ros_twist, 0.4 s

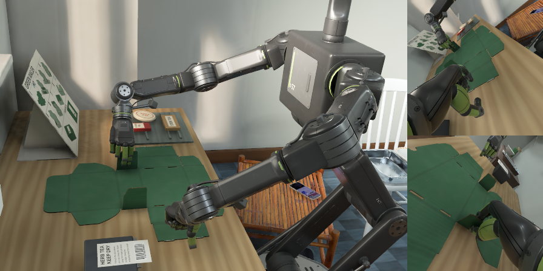R 606 -122 34, 7 0 -100, -2 100 0, 0, tips 15 39 123, 24 50 126, 6 51 124, -9 40 60, -21 40 55. L 484 279 33, 1 -12 -99, -8 99 -12, 29, tips 16 -16 107, 16 -77 108, 6 -44 74, -10 -40 66, -22 -39 60. Base. Camera 699 1161 739, -24 -87 -42, -97 23 7

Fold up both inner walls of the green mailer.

right_twist: {linear: {x: 0.001, y: 0.040, z: -0.001}, angular: {x: 0.00, y: 0.00, z: 0.00}}
right_gripper: {position: 0.000}
right_thumb: {thumb_x: 0.000, thumb_y: 0.000, thumb_z: 0.000}
right_index: {index_x: 0.000, index_y: 0.000, index_z: 0.000}
right_middle: {middle_x: 0.000, middle_y: 0.000, middle_z: 0.000}
right_ring: {ring_x: 0.000, ring_y: 0.000, ring_z: -0.004}
right_little: {little_x: 0.000, little_y: 0.001, little_z: -0.003}
left_twist: {linear: {x: 0.000, y: 0.000, z: 0.000}, angular: {x: 0.00, y: 0.00, z: 0.00}}
left_gripper: {position: 0.029}
left_thumb: {thumb_x: 0.000, thumb_y: 0.000, thumb_z: 0.000}
left_index: {index_x: 0.000, index_y: 0.000, index_z: 0.000}
left_middle: {middle_x: 0.000, middle_y: 0.000, middle_z: 0.000}
left_ring: {ring_x: 0.000, ring_y: 0.000, ring_z: 0.000}
left_little: {little_x: 0.000, little_y: 0.000, little_z: 0.000}
cmd_vel: {linear: {x: 0.000, y: 0.000}, angular: {z: 0.000}}
